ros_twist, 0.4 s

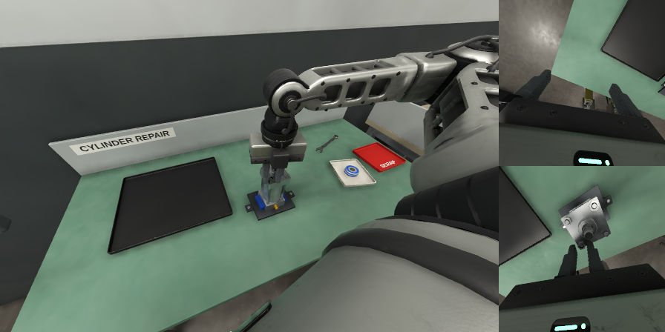R 309 -241 161, 0 0 -100, -48 -88 0, 20. L 395 257 253, 0 0 -100, 0 -100 0, 110. Base. Head -33 45. Camera 108 -44 477, 59 -39 -71, -54 -84 0

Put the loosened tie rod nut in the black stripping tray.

right_twist: {linear: {x: 0.008, y: 0.005, z: 0.000}, angular: {x: -0.01, y: 0.00, z: -2.10}}
right_gripper: {position: 0.020}
left_twist: {linear: {x: 0.000, y: 0.000, z: 0.000}, angular: {x: 0.00, y: 0.00, z: 0.00}}
left_gripper: {position: 0.110}
cmd_vel: {linear: {x: 0.000, y: 0.000}, angular: {z: 0.000}}
head: {pan: 0.00, tilt: 0.00}
